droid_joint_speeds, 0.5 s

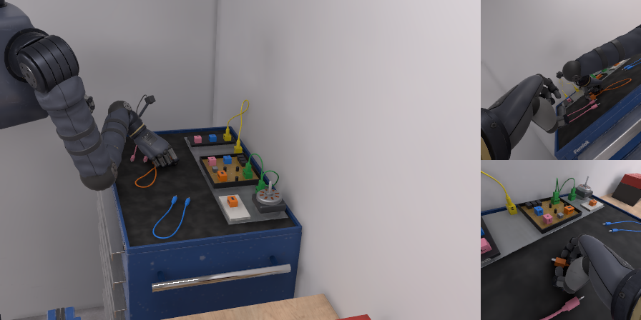R joints 17 1 -44 90 -33 -107 130, 507 -104 1, 45 1 -89, 5 -100 1, 12, tips 18 28 106, 17 66 108, 6 44 75, -10 40 66, -22 39 60. L joints -30 36 -8 129 101 -22 -76, 367 114 123, 50 -55 -67, -45 50 -74, 8, tips 17 -30 106, 18 -64 108, 6 -43 74, -10 -40 66, -21 -39 60. Torso joints 894. Base. Camera -522 -1375 841, 65 61 -45, 70 -71 6

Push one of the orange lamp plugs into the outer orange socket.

[-0.04, 0.06, -0.02, 0.11, 0.02, 0.04, -0.06, 0.88, 0.000, 0.000, 0.000, 0.000, 0.000, 0.000, 0.000, 0.000, 0.000, 0.000, 0.000, 0.000, 0.000, 0.000, 0.000, 0.00, 0.00, 0.00, 0.00, 0.00, 0.00, 0.00, 0.91, 0.000, 0.000, 0.000, 0.000, 0.000, 0.000, 0.000, 0.000, 0.000, 0.000, 0.000, 0.000, 0.000, 0.000, 0.000, 0.000, 0.000, 0.000, 0.000]
